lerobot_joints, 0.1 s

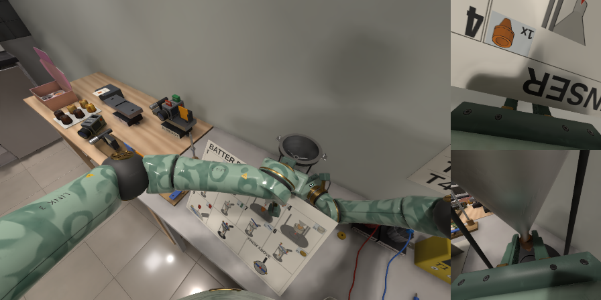R joints 56 41 -119 67 -68 -56 0, 541 -264 936, 89 43 -18, 45 -89 7, 25. L joints 66 -4 -93 91 41 -80 -85, 432 -190 1093, 62 -44 -65, 56 83 -2, 24. Torso joints 499. Base. Head 0 47. Camera 103 0 1536, 68 0 -73, -1 -100 0
{"right_j1.pos": 55.7, "right_j2.pos": 41.4, "right_j3.pos": -118.7, "right_j4.pos": 67.1, "right_j5.pos": -68.5, "right_j6.pos": -56.5, "right_j7.pos": 0.4, "right_grip.pos": 23, "left_j1.pos": 66.0, "left_j2.pos": -4.0, "left_j3.pos": -93.4, "left_j4.pos": 91.4, "left_j5.pos": 41.2, "left_j6.pos": -80.3, "left_j7.pos": -84.7, "left_grip.pos": 22, "t1.pos": 498.7, "forward.pos": 0.0, "left.pos": 0.0, "turn_left.pos": 0.0, "pan.pos": -0.3, "tilt.pos": 47.1}

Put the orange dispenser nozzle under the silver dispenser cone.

{"right_j1.pos": 55.6, "right_j2.pos": 41.3, "right_j3.pos": -118.5, "right_j4.pos": 66.5, "right_j5.pos": -69.8, "right_j6.pos": -56.3, "right_j7.pos": 5.0, "right_grip.pos": 18, "left_j1.pos": 65.9, "left_j2.pos": -4.0, "left_j3.pos": -93.4, "left_j4.pos": 91.1, "left_j5.pos": 40.9, "left_j6.pos": -79.5, "left_j7.pos": -84.8, "left_grip.pos": 17, "t1.pos": 498.7, "forward.pos": 0.2, "left.pos": 0.1, "turn_left.pos": 0.0, "pan.pos": -0.3, "tilt.pos": 47.1}
